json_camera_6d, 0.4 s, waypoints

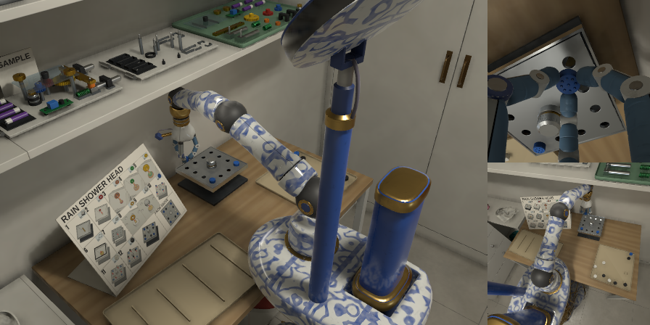R -222 -22 1702, 2 81 58, 13 -58 81, 19, tips 0 -18 146, 15 8 145, -15 9 145. Base. Camera 1118, -2 -81 -59
{"arm": {"position": [-0.222, -0.022, 1.702], "rotation": [-0.992, -0.059, 0.113, 0.127, -0.579, 0.805], "gripper": 0.019, "thumb": [0.000, -0.018, 0.146], "index": [0.015, 0.008, 0.145], "middle": [-0.015, 0.009, 0.145]}, "base": [0.000, 0.000, 0.000]}

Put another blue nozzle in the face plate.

{"arm": {"position": [-0.221, -0.006, 1.714], "rotation": [-0.992, -0.063, 0.110, 0.126, -0.580, 0.804], "gripper": 0.006, "thumb": [0.000, -0.014, 0.144], "index": [0.009, 0.005, 0.143], "middle": [-0.010, 0.006, 0.142]}, "base": [0.000, 0.000, 0.000]}
